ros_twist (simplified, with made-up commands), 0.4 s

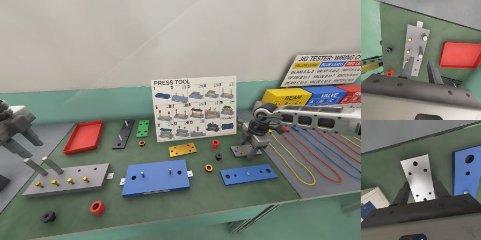R 451 -347 15, 0 0 -100, -100 -3 0, 56. L 415 423 170, 0 0 -100, 100 2 0, 34. Base. Camera 125 -9 477, 78 -8 -62, -10 -99 0

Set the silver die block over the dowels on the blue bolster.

right_twist: {linear: {x: -0.021, y: 0.100, z: 0.108}, angular: {x: 0.00, y: 0.00, z: 0.00}}
right_gripper: {position: 0.045}
left_twist: {linear: {x: 0.000, y: 0.000, z: 0.000}, angular: {x: 0.00, y: 0.00, z: 0.00}}
left_gripper: {position: 0.034}
cmd_vel: {linear: {x: 0.000, y: 0.000}, angular: {z: 0.000}}
